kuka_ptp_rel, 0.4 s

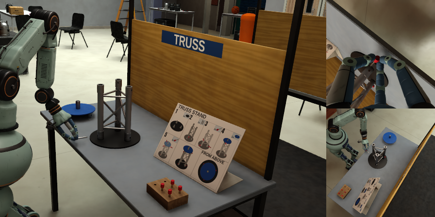R joints -29 43 134 -102 40 57, 331 49 757, 34 -46 -82, 31 88 -37, 6, tips 0 -22 146, 5 2 147, -5 2 147. Torso joints 258. Base. Camera -548 -1309 1484, 70 63 -33, 68 -73 6

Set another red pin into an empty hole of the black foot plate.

PTP_REL {A1 1.95, A2 0.44, A3 -3.76, A4 0.94, A5 -0.74, A6 -2.38}
GRIP(14.1)
